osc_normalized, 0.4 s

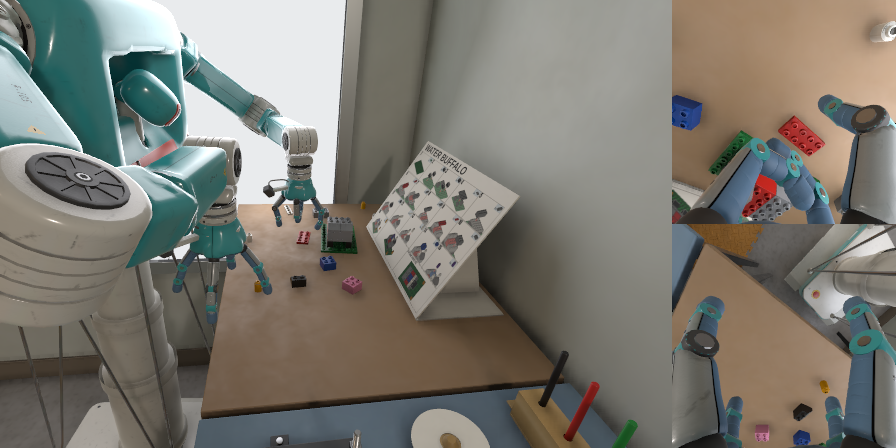R 273 -201 111, 0 1 -100, 0 100 1, 126, tips 0 -73 123, 72 0 123, 0 72 123, -72 0 123. L 384 151 65, 0 -1 -100, -99 11 0, 83, tips 0 48 123, -17 0 79, 0 -48 123, 11 0 102. Base. Camera 410 -724 478, 7 90 -42, 100 -5 6

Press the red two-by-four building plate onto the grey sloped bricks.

[0.000, 0.000, 0.000, 0.000, 0.000, 0.000, -1.00, 0.000, 0.000, 0.000, 0.000, 0.000, 0.000, 0.000, 0.000, 0.000, 0.000, 0.000, 0.000, -0.061, 0.061, -0.008, 0.003, 0.002, 0.726, -0.31, 0.000, 0.000, 0.000, 0.000, 0.000, 0.000, 0.000, 0.000, 0.000, 0.000, 0.000, 0.000, 0.000, 0.000, 0.000]
